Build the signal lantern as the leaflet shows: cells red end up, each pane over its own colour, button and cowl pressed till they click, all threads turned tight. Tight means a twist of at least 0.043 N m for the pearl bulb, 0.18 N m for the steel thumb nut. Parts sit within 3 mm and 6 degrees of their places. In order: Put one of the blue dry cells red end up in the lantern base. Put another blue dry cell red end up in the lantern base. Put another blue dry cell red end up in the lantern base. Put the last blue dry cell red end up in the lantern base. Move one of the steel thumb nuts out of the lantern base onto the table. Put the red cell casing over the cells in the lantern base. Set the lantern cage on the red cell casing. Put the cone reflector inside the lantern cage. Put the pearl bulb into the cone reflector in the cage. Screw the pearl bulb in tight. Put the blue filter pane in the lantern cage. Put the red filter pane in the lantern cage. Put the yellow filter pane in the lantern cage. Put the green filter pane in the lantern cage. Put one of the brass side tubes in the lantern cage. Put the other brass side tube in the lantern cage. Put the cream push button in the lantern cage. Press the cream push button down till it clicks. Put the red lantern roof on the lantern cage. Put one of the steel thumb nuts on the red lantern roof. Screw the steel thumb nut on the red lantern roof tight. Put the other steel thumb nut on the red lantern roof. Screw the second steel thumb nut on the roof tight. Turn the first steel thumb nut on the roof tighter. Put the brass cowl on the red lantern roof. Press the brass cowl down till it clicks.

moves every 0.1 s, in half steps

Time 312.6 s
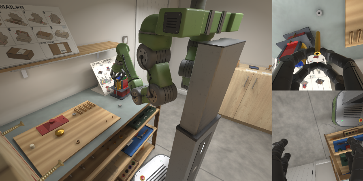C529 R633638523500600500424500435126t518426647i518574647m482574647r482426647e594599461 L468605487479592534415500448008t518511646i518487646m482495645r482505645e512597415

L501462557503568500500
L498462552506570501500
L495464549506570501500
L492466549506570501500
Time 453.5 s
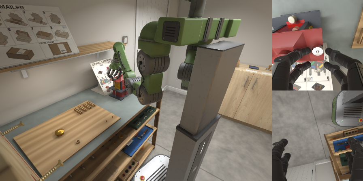C529 R632638523500600500424500435126t518426647i518574647m482574647r482426647e594601462 L459613509477596518440500420031t518524647i518477647m482477646r482523647e501595438

L496498488500384500500
L496498485500384500500
L499500486500382500500
L502498486500384500500
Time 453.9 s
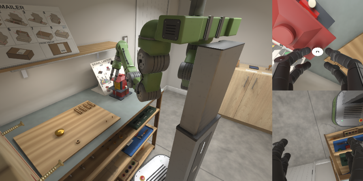C529 R632638523500600500424500435126t518426647i518574647m482574647r482426647e594601462 L459613506471596495519500402031t518524647i518477647m482477646r482523647e502588444

L503498488500384500500
L505500486500388500500
L506504488500406500500
L506506491500432500500
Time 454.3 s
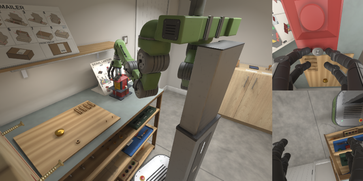C529 R632638523500600500424500435126t518426647i518574647m482574647r482426647e594601462 L460613503482596477579500439031t518524647i518477647m482477646r482523647e500573448

L504504492501462502500
hold
L502500496i500499500
hold
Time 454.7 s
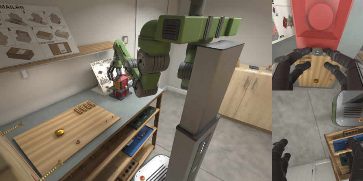C529 R632638523500600500424500435126t518426647i518574647m482574647r482426647e594601462 L460614503484596475585501448031t518524647i518477647m482477646r482523647e500570449

hold
Lt501500499
Lt500494500i500505500m500505500r500494500
L499500498500500497500
Li500505500
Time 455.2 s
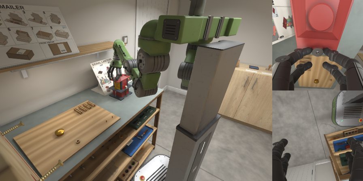C529 R632638523500600500424500435126t518426647i518574647m482574647r482426647e594601462 L460614503485596475585500448024t518519647i518480647m482481646r482519647e499570449

L499500498499502498500i500505500m500505500r500495500
L499500498500504500500t500496499i500504499m500503499r500496499
L499500498500506500500t500491496i500511496m500510496r500489496
L499500498500516500500t500485494i500517493m500516493r500484492
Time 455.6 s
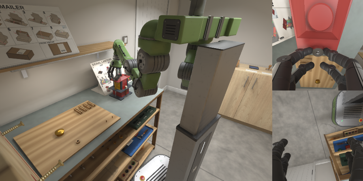C529 R632638523500600500424500435126t518426647i518574647m482574647r482426647e594601462 L460614503485596476583499445020t518518647i518482646m482488644r482511645e499570449

L497500500500530500500t500485493i500519492m500516493r500484492
L496500501500558500500t500487495i500516494m500508497r500492496
L494498505500590500500t500486495i500518493m500507497r500493497e520528470
L493498508500614500500e521528459
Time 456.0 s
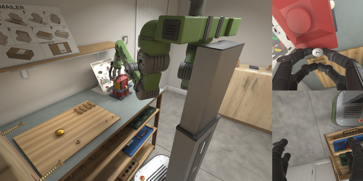C529 R632638523500600500424500435126t518426647i518574647m482574647r482426647e594601462 L459614505475596486547499412019t519517646i518483646m482493642r482506642e502574446

Re500498500 L496500511501622502500t500488496i500515495m500504499r500496499e519536455
L499500511503622500500t500490496i500513495m500502499r500498499
L500500510500622500500t499491497i500511496m500501500r500499500
L503500510500622500500t499493498i500510497m500498501r500501501
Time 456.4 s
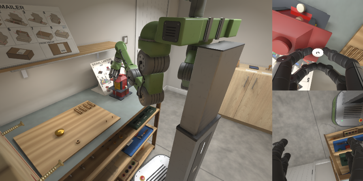C529 R632638523500600500424500435126t518426647i518574647m482574647r482426647e594601462 L459614508473596510463500407020t519518646i518482646m482493643r482506643e505581436

L504500509500622500500t499491497i500512496m500501500r500499500
L502500509501624502500t499490496i501513495m500503498r500496498
L503500510501624502500t498488495i501514494m500505497r500494497
L506500505500610500500t499488495i501517493m500506497r500494497
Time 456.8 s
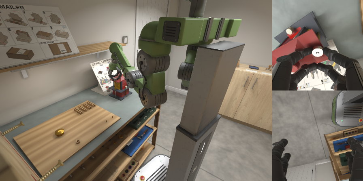C529 R632638523500600500424500434126t518426647i518574647m482574647r482426647e594601462 L461614510490596527405499468020t519517646i518482646m482493642r482506642e503581431

L508500501502586499500t499487495i501519492m500507497r500493497
L507500502502556499500i501520492
L504500502500526500500t499490496i501517493m500504498r500496498
Lt499489496i501519492m500506497r500494497
